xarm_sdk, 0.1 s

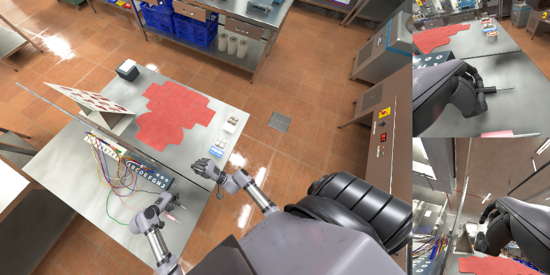R 333 -34 175, 73 63 -28, 44 -10 89, 8, tips 15 30 108, 22 63 109, 5 43 74, -11 40 66, -27 38 60. L 254 143 -6, -35 -24 -90, -67 74 6, 1, tips 15 -34 107, 22 -56 109, 5 -44 73, -11 -40 65, -27 -37 58. Base. Head -34 69. Camera 206 -32 861, 30 -20 -93, -57 -82 0
right.set_servo_cartesian([333.3, -34.5, 174.7, 107.6, -20.5, 124.5])
right.set_gripper_position(71)
right.move_thumb(15.3, 30.2, 108.1)
right.move_index(22.3, 63.0, 109.4)
right.move_middle(5.0, 43.5, 74.3)
right.move_ring(-11.3, 40.0, 66.0)
right.move_little(-27.0, 37.6, 59.6)
left.set_servo_cartesian([253.7, 143.5, -5.8, 176.2, -25.1, -136.5])
left.set_gripper_position(9)
left.move_thumb(15.4, -34.1, 107.3)
left.move_index(21.7, -56.5, 108.9)
left.move_middle(5.0, -43.8, 72.6)
left.move_ring(-11.3, -40.0, 64.5)
left.move_little(-27.0, -37.5, 58.3)
base.move(0.0, 0.0, 0.0)
head.move(-34.4, 68.8)

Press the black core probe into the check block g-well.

right.set_servo_cartesian([333.3, -34.5, 174.8, 107.6, -20.5, 124.5])
right.set_gripper_position(73)
right.move_thumb(15.1, 30.1, 107.7)
right.move_index(22.1, 63.1, 109.5)
right.move_middle(5.0, 43.5, 74.4)
right.move_ring(-11.6, 40.8, 65.6)
right.move_little(-27.5, 38.3, 59.0)
left.set_servo_cartesian([253.9, 143.3, -5.9, 176.2, -25.1, -136.5])
left.set_gripper_position(3)
left.move_thumb(18.4, -51.0, 98.3)
left.move_index(20.7, -41.5, 97.9)
left.move_middle(5.0, -43.8, 69.7)
left.move_ring(-11.3, -40.0, 61.5)
left.move_little(-27.0, -37.5, 56.1)
base.move(0.2, 0.2, 0.0)
